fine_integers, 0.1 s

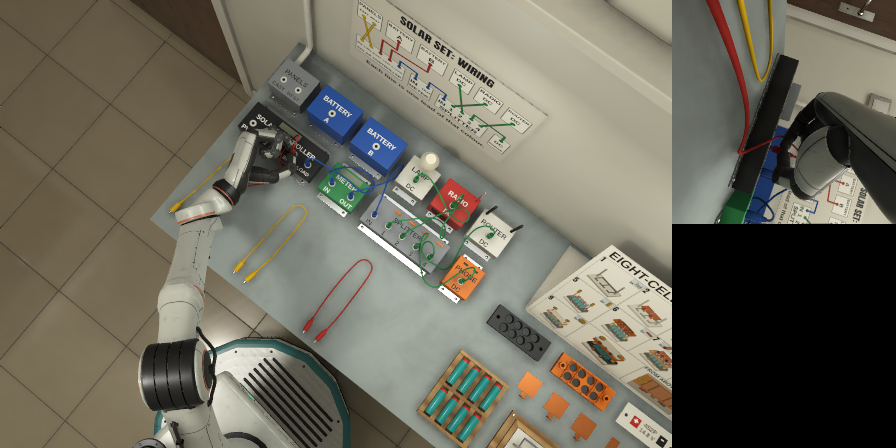R 659 432 61, 81 -48 -34, 53 85 5, 0, tips 24 53 155, 26 77 157, 9 64 89, -14 61 80, -31 59 73. Base. Camera 441 90 1404, 12 11 -99, 72 -70 1
65885,43211,6080,5623,18485,-3253,0,2396,5296,15460,2617,7661,15694,934,6389,8935,-1409,6073,8030,-3097,5949,7267,0,0,0

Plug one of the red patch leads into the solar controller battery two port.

65724,43130,4868,5635,18508,-3259,0,2790,7582,14263,3111,5602,14390,933,6346,8950,-1485,6051,7943,-3031,5947,7287,-21,13,2
